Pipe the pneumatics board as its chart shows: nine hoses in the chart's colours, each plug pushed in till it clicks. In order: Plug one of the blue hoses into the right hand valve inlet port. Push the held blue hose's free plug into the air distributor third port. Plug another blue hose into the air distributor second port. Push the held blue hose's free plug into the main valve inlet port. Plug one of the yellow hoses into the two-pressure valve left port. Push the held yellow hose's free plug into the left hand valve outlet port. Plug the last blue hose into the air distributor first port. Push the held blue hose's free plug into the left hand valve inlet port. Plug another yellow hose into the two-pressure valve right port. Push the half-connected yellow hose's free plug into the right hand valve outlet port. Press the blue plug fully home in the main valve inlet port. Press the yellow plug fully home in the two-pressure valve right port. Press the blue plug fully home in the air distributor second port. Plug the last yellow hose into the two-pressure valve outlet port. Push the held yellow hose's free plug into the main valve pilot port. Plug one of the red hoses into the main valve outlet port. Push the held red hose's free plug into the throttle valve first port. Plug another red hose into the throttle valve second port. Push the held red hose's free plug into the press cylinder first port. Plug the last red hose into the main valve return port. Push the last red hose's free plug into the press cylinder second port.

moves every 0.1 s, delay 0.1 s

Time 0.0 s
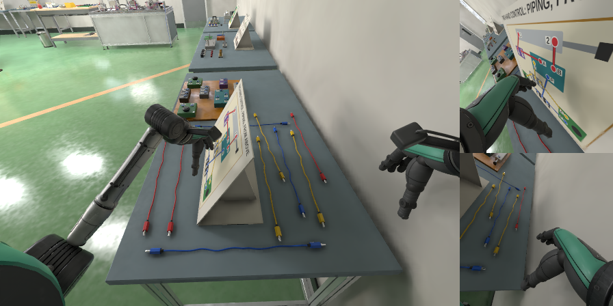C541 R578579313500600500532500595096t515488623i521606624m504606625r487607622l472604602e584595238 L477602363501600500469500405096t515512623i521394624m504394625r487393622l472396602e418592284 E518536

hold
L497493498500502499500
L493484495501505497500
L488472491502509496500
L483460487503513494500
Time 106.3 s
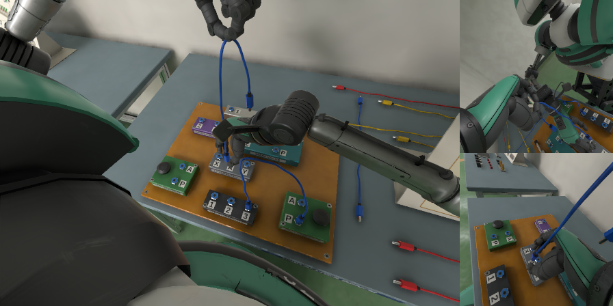C556 R491600316473595484458503591031t515524624i523570625m506570626r490540566l479539560e585561253 L498535321522594473440535572000t518462607i520449608m507456567r490458560l479459554e409539324 E535552

R500500504
R500500504i500495500m500494500
Rt500504500i500495500m500494500
Ri500495500m500494500
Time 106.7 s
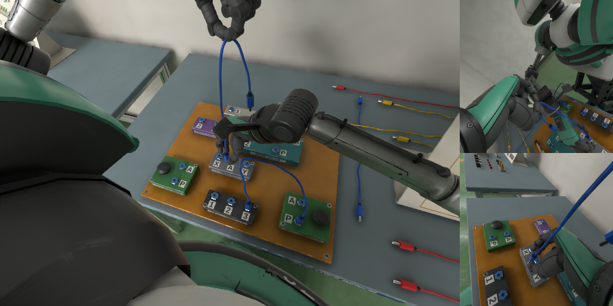C556 R490600317473595484458503591022t515528624i523565625m506564626r490540566l479539560e584561254 L498535321522594473440535572000t518462607i520449608m507456567r490458560l479459554e409539324 E535552

Rt500503500i500495500m500494499
Rt500504500i500495500m500494499
Rt500504500i500495500m500495500
Rt500504500i500495500m500496500
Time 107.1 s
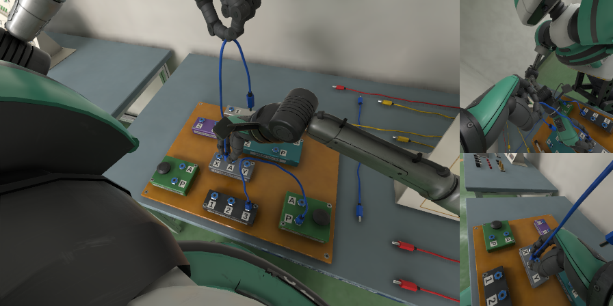C556 R491600318473595484458503591011t515532624i524559626m506556625r490540566l479539560e584561254 L498535321522594473440535572000t518462607i520449608m507456567r490458560l479459554e409539324 E535552

Rt500499500i500498500m500495500
Rt500506498i499497498m500498498
R500499497t501513495i499494497m500497497r500500497l500500497 L499500499500501501500
R501499490501502500500t501516495m500497497 L496501495501503501500
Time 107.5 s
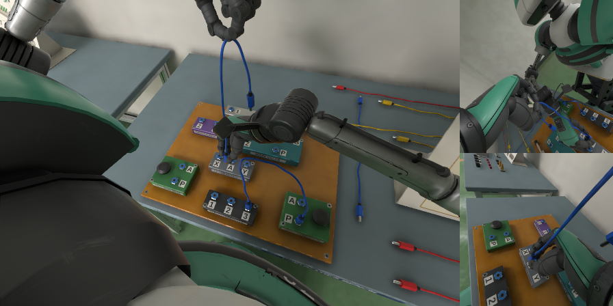C556 R491600317473595484458503591008t515532625i524556626m506552625r490540566l479539560e584561254 L498535321522594473440535572000t518462607i520449608m507456567r490458560l479459554e409539324 E535552

R502498481501505499500t501512496r500500497l501500497 L493502489501505501500
R502496469501507499500t502510497r500500497l501501498 L492501479501506501500
R503496460502509499500t502511497i498493498m500495498r500500497l501501498 L493501471501507501500
R504498459502509500500t502513496i498492497m500494497l500500498 L494502469501507501500
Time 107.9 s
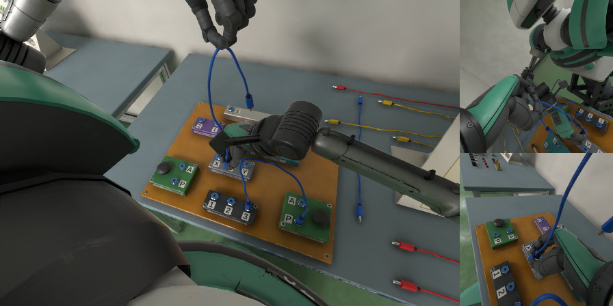C556 R491599310473595487464502593005t515535623i524557625m506553624r490540562l479540556e588562250 L495536316519594473444533576000t518462607i520449608m507456567r490458560l479459554e407538322 E535552

R503502465501509500500t502514496i498491497r500500497l500500498 L494506474501506501500
R502511477500507499500t502515495i498490496l500500498 L493515487501506501500
R501517488500504499500m499493497r500501497l500501498e502507492 L493520497501505501500
R500516495500502500500t502514496i497491497m499494497l500501498 L495518501
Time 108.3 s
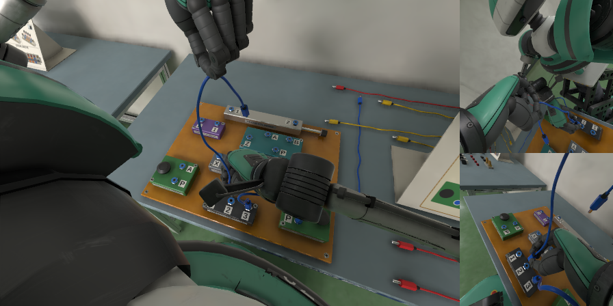C556 R493600296472596494477499597005t515535624i525557625m507553625r490540559l479540553e592567243 L492539306515595474451531582000t518462607i520449608m507456567r490458560l479459554e403535320 E535552

R500511499t502509497i498493498m499496498 L498512500
R500506500r499501499l500501499 L500505499
hold
Rr499501499
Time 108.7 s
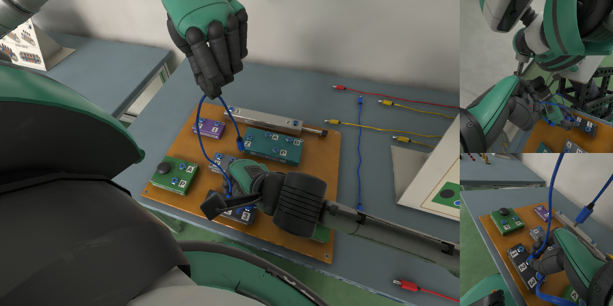C556 R493605294471596495479499598005t515535624i524557626m506553625r490541557l479541551e592569241 L491545305514595474453530583000t518462607i520449608m507456567r490458560l479459554e401533317 E535552

hold
L500500500
Rt502511497i498492497r500501499
L501500500
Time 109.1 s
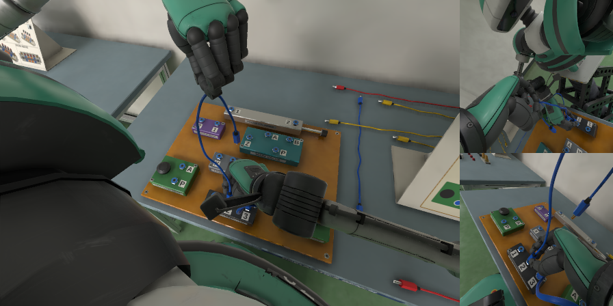C556 R493605294471596494479499598005t515535624i524557626m506553624r490542556l478542551e592569241 L491545305514595474453530583000t518462607i520449608m507456567r490458560l479459554e401533317 E535552

Rt502512496
hold
Rm500496498 L500500500
Rt502512496i498491497
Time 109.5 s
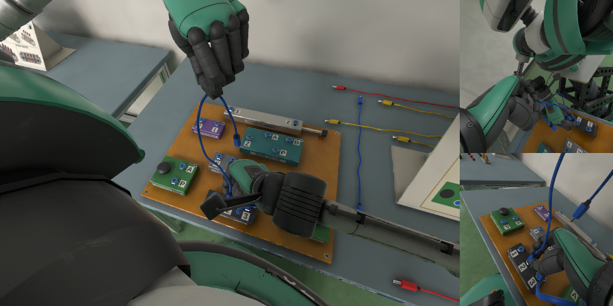C556 R493605294471596494479499598005t515535624i524557626m506553624r490543556l478542551e592569241 L491545306514595474453530583000t518462607i520449608m507456567r490458560l479459554e401533317 E535552

Rt502513496
hold
Ri497491496
hold
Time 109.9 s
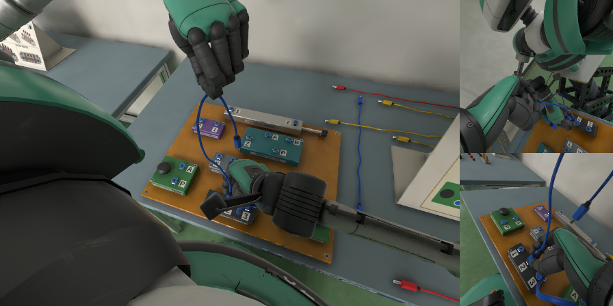C556 R493605294471596494479499598005t515535624i525557626m506553625r490543556l478542551e592569241 L491545306514595474453530583000t518462607i520449608m507456567r490458560l479459554e401533317 E535552

hold
hold
Rt502510497i499491497m499497499
R500500500501500499500i499492497
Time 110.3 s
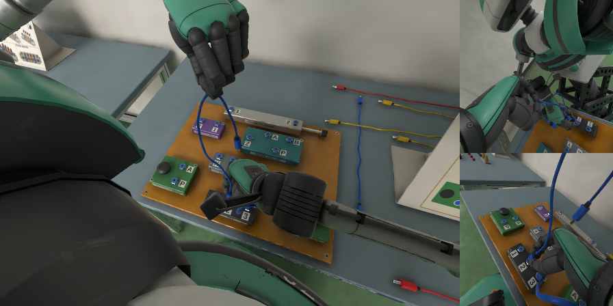C556 R493605294471596494479499598005t515535624i523557625m506553625r490543556l478542551e592569241 L491545306514595474453530583000t518462607i520449608m507456567r490458560l479459554e401533317 E535552

R500500499504500497500m500497499
R500500499507500495500 L501500500
R500500498509500494500 L501501500
R500500499508500494500
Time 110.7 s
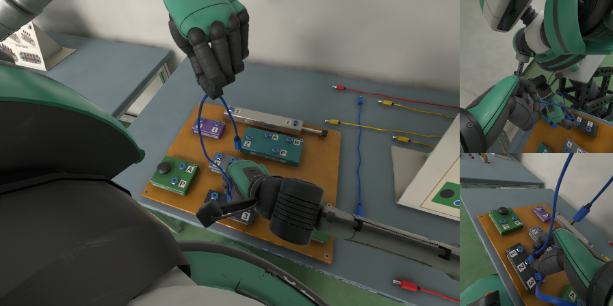C556 R493605294475597500479495598005t515535624i524557625m506553625r490543556l478542551e591569241 L491545306514595474453530583000t518462607i520449608m507456567r490458560l479459554e401534318 E535552

hold
R500500500
R500500500501500500500
hold
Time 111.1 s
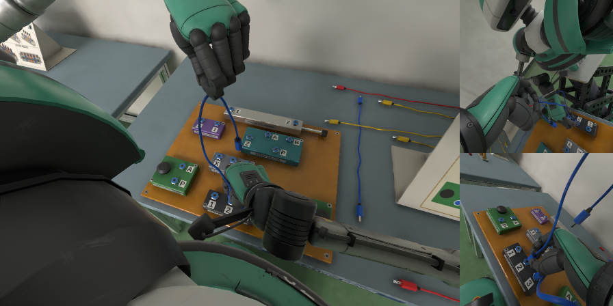C556 R493605295481598507479489597005t516535624i524557625m506553625r490543556l478542551e590570242 L492545306514595474453530583000t518462607i520449608m507456567r490458560l479459554e401534318 E535552

hold
R499501499499500499500t502511496i498491497 L500502500
R499502500498500498500 L500505500
R499502500 L500507500
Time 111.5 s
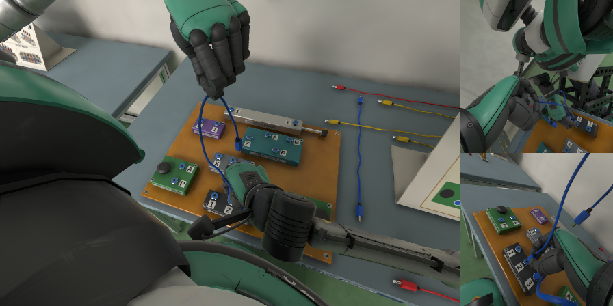C556 R493605294481598507479489597005t516535624i524557625m506553625r490543556l478542551e590570242 L492546306514595474453530583000t518462607i520449608m507456567r490458560l479459554e401534318 E535552

R500503500 L500508500
R500505500 L500509499
R501505500 L500509499
R500503499t503512496m499496498 L500505500
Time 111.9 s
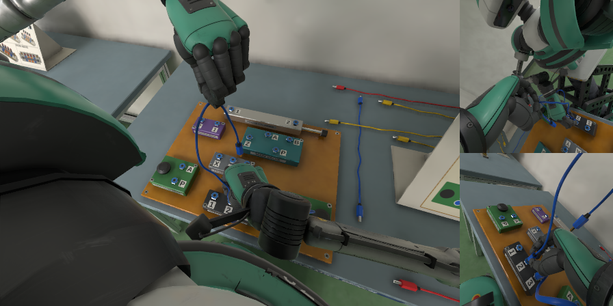C556 R493607294482598506478490597005t516535624i524557625m506553625r490543556l478542551e589570242 L492549306514595474453530583000t518462607i520449608m507456567r490458560l479459554e400533316 E535552

R500502500
R500501500t503513496i498490496
Rt503515495i497489496m500496498 L500500500
hold
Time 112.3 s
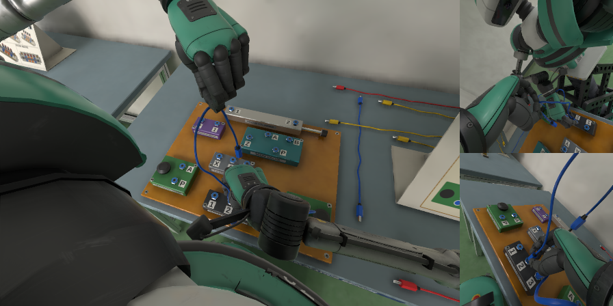C556 R493608294482598506478490597004t516535624i524557625m506552624r490543556l478542551e589571242 L492551306514595474453530583000t518462607i520449608m507456567r490458560l479459554e400532316 E535552

R500502500
R500505500
R500508499e500500500
R500511499
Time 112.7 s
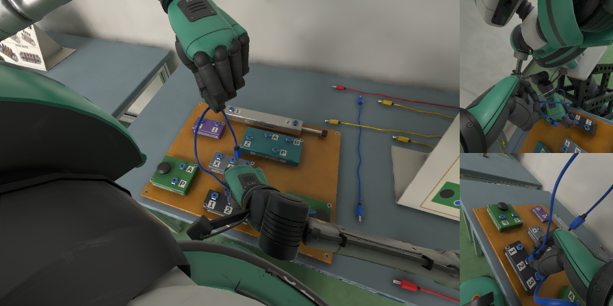C556 R493608294482598506478490597004t516536624i523558626m506552624r490543556l478542551e589571242 L492551306514595474453530583000t518462607i520449608m507456567r490458560l479459554e400532316 E535552

R500512499
R501513498t501514495
R500511499t500515495i499490496m500494497
hold
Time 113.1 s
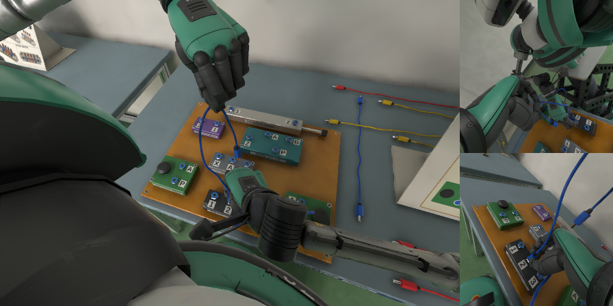C556 R493611294482598507478489597004t517536623i523558626m506552624r490543556l478542551e590571241 L491551306514595474453530583000t518462607i520449608m507456567r490458560l479459554e400532316 E535552

hold
R499509499
R499510499
hold
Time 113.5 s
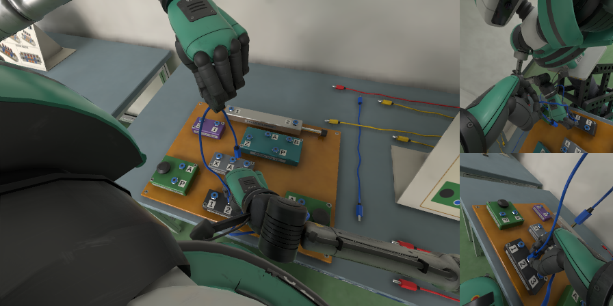C556 R493611295482598507479489597004t517536623i525557625m506552624r490543556l478542551e589571241 L491551306514595474453530583000t518462607i520449608m507456567r490458560l479459554e400532316 E535552

hold
hold
R499505499t500507498i499495499m500497499
R499502499t500501500i500500501m500500501
R499501499t500499500i500501500m500501500
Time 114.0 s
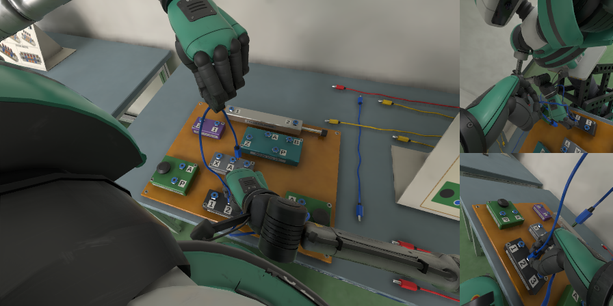C556 R493611294482598507479490597004t517536623i525558626m506552624r490543556l478542551e590571241 L491551306514595474453530583000t518462607i520449608m507456567r490458560l479459554e400532316 E535552

Rt500498500i500501499m500502500
Rt500498500i500502499m500503500
R499499499t500497500i500502500m500503500
R499491500t500491501i499509500m500515501r500499504l500498502
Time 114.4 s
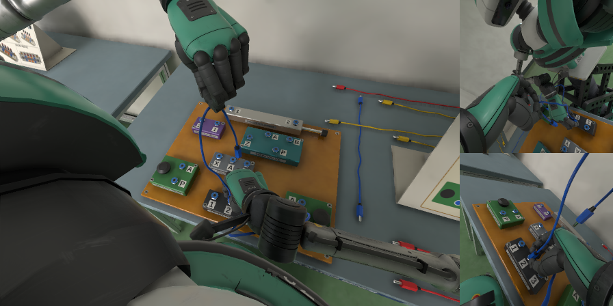C556 R493612294482598506479490597009t516534624i525560625m506554624r490543556l478542551e589571241 L491551306514595474453530583000t518462607i520449608m507456567r490458560l479459554e400532316 E535552

R499484500t499491501m500518501l501498503
R500488500t499494501i499506500m500514501r500498507l501498506
Rt499498500m500504500
R500499500m500499500r500500504l500499503
